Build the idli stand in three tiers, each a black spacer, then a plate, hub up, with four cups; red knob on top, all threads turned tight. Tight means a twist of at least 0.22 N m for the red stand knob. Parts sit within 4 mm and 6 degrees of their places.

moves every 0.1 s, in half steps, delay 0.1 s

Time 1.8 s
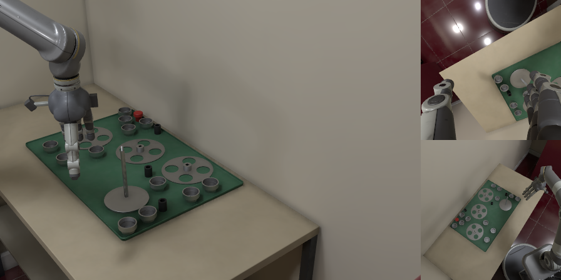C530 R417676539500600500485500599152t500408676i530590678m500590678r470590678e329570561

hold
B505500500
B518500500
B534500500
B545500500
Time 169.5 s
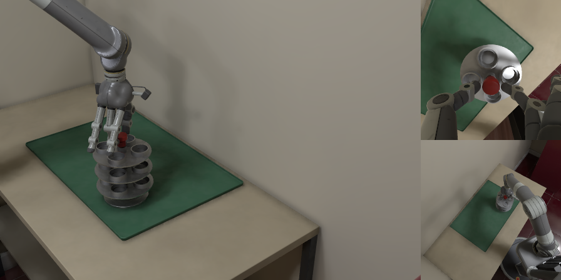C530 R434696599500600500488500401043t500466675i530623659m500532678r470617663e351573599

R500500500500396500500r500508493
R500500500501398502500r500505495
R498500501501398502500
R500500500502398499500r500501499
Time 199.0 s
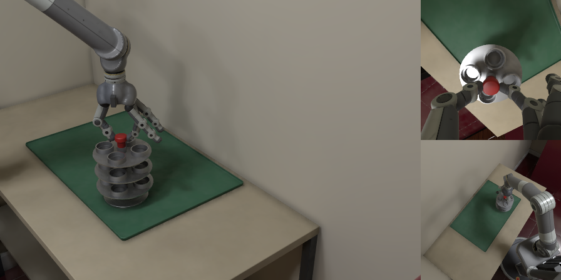C530 R434697598500600500598500481029t500473675i530612666m500525677r470608670e353572592

R500508500500596500500i500492505
R500508500500596500500i500492505
R500508500500596500500i500492505
R500508500501596502500i500492504r500505497
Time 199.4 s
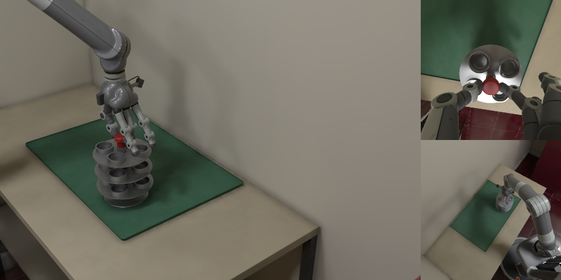C530 R434697598500600500561500420029t500473675i530603672m500525677r470603674e352573598

R500510500501596502500
R500510500500594500500
R500510500498596501500i500497501
R500510500500596500500
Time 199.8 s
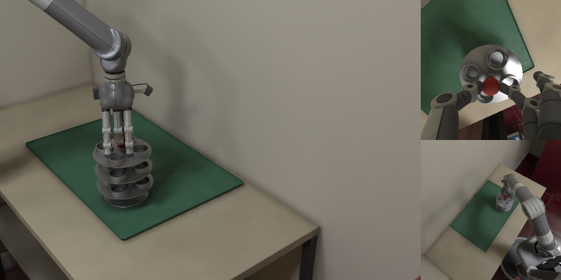C530 R434698598500600500492500400029t500473675i530596676m500525677r470607671e351575605

R500510500500596500500
R499510498500596500500
R499510498501592502500
R499510498501580502500
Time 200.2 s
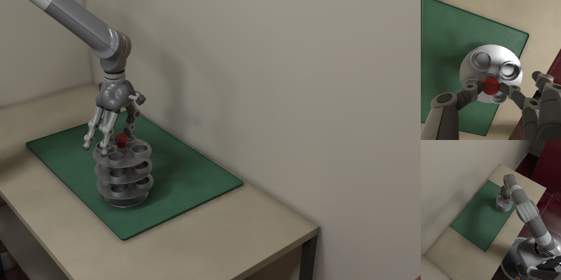C530 R434698599501600500427500431029t500473675i530594676m500525677r470608671e350579613

R499510498500564500500
R499510498500542500500
R499510498500522500500
R499510498500510500500
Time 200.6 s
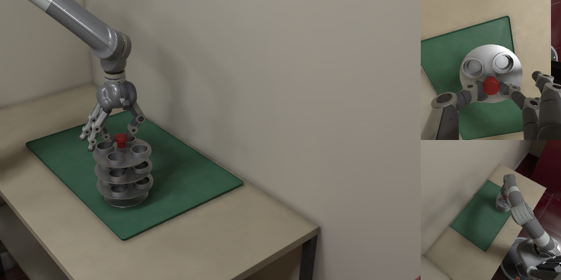C530 R434698599500600500406500466029t500473675i530594676m500525677r470608671e350581617

hold
hold
R499510498498524501500
R499510498500546500500
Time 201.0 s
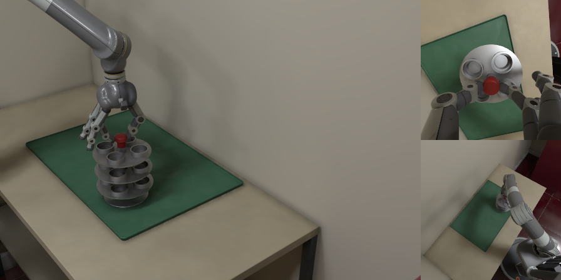C530 R434698599500600500404501471029t500473675i530594676m500525677r470608671e349582619

R499510498500554500500
R499510498500552500500
R499510498500540500500
R498510499500524500500
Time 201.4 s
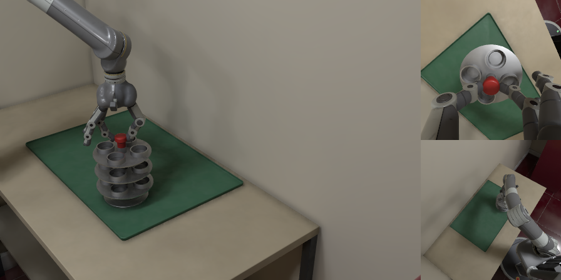C530 R434698599501600500400501507028t500473675i530594676m500525677r470608671e349585623

hold
hold
R499506498501502502500t500521492m500466486
R499504498501500502500t500507498m500488497
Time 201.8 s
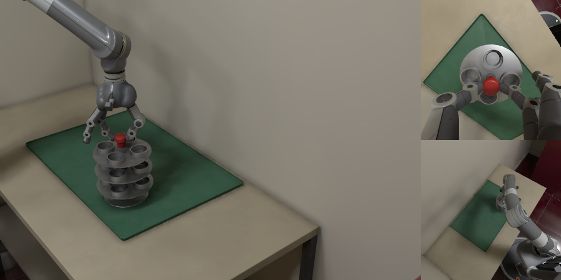C530 R434698599501600500401501513028t500473675i530594676m500525677r470608671e349585624

R498502499500500500500t500499500m500501500
R498496499t500498500m500502500
R498480499t500497500m500503500
R493460498500502500500t500497500m500503500
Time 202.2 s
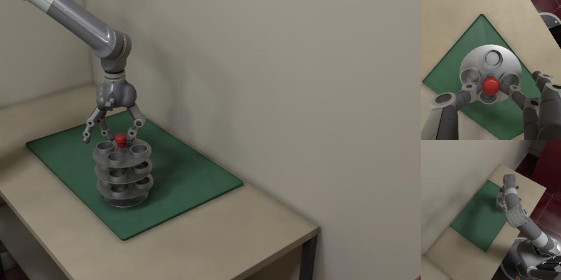C530 R434697598500600500401500512034t500470675i530594676m500527677r470608671e348584623

R482438497500490500500t500488500i500514493m500512500r500508494
R471426494500478500500t500481500i500517491m500519500r500507495
R458426491500472500500i500517490r500513490
R451432489501470502500t500489500i500516489m500510500
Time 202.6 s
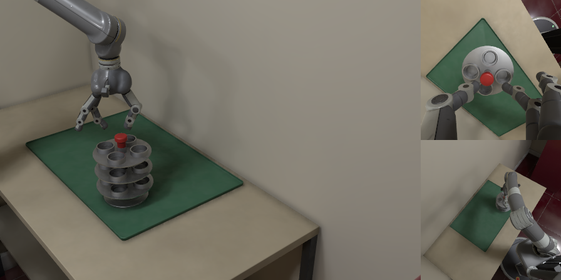C530 R429683597501600500400501502060t500458675i530607670m500541678r470612668e338574617

R449446490499472502500i500513490r500506495
R455458490498478501500i500510492r500505495
R467470493500484500500i500506495r500504496
R477482494501490502500
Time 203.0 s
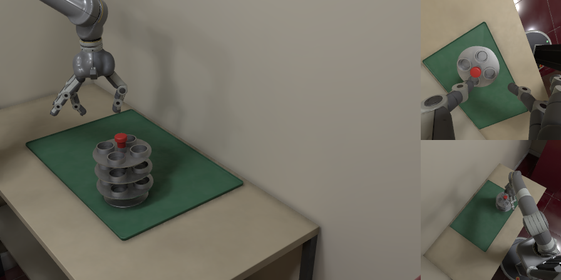C530 R419672595501600500401501483073t500451675i530622659m500547678r470621660e327565607

R491492496499494502500r500503498
hold
hold
hold
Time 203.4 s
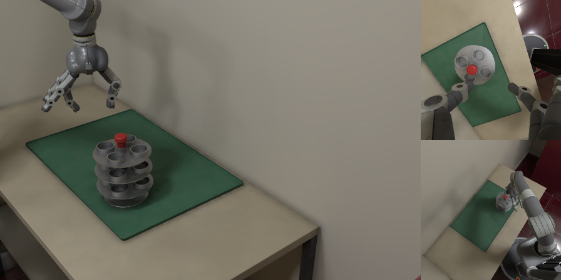C530 R417670595500600500402500479074t500450675i530625657m500547678r470625657e326564606

hold
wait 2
R498500501
hold
R500500500
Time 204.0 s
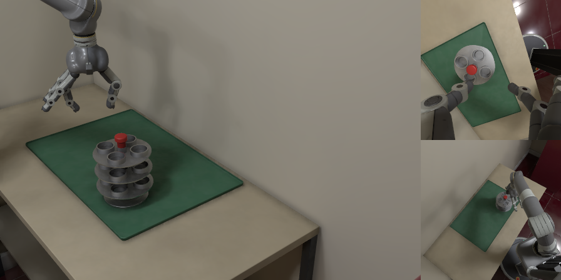C530 R417670595500600500402500480074t500450675i530625657m500547678r470625657e325564606

hold
hold
hold
hold
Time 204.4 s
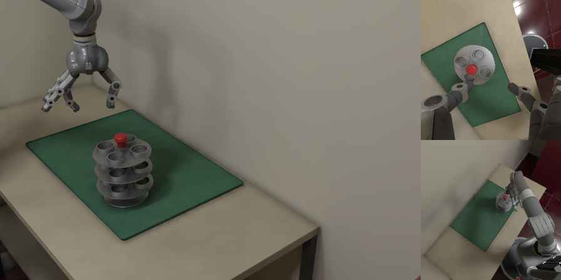C530 R417670595500600500402500480074t500450675i530625657m500547678r470625657e326565606

hold
hold
hold
hold
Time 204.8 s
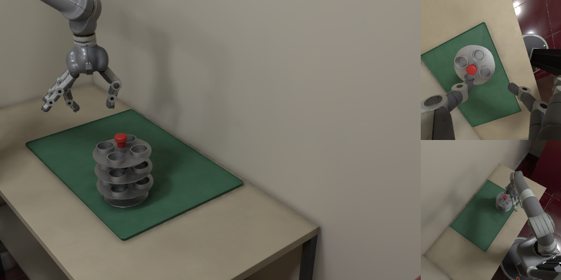C530 R417670595500600500402500480074t500450675i530625657m500547678r470625657e326565606

done
